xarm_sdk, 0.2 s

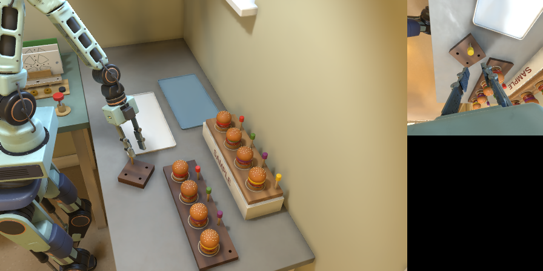R 377 -4 130, 24 -25 -94, 74 67 2, 36. Base. Camera 426 -918 1044, 15 71 -69, 99 -16 4
arm.set_servo_cartesian([376.8, -3.6, 130.4, 179.0, 20.1, 131.7])
arm.set_gripper_position(224)
base.move(0.0, 0.0, 0.0)

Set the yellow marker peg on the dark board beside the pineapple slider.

arm.set_servo_cartesian([356.6, 18.1, 122.6, 179.2, 19.8, 131.7])
base.move(0.0, -0.1, 0.0)
